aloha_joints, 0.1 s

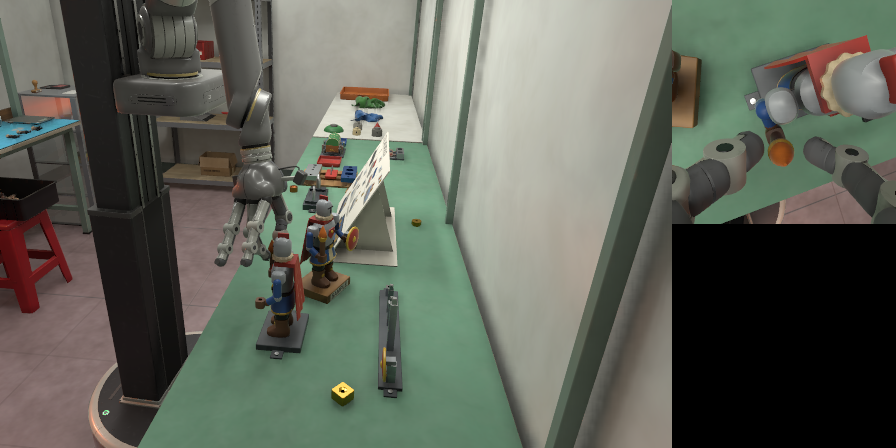R joints 49 42 6 128 31 -7 34, 396 -320 973, 19 -17 -97, -31 -94 11, 29, tips 0 -27 176, 30 124 157, 0 25 178, -30 123 159. Torso joints 975. Camera 639 -1185 1425, -12 91 -41, 99 14 3
[0.861, 0.737, 0.100, 2.242, 0.540, -0.125, 0.600, 0.19, 0.000, -0.027, 0.176, 0.030, 0.124, 0.157, 0.000, 0.025, 0.178, -0.030, 0.123, 0.159, 0.975]

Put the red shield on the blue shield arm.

[0.761, 0.597, -0.004, 2.269, 0.533, 0.023, 0.565, 0.19, 0.000, -0.026, 0.176, 0.030, 0.124, 0.157, 0.000, 0.025, 0.178, -0.030, 0.125, 0.156, 0.975]
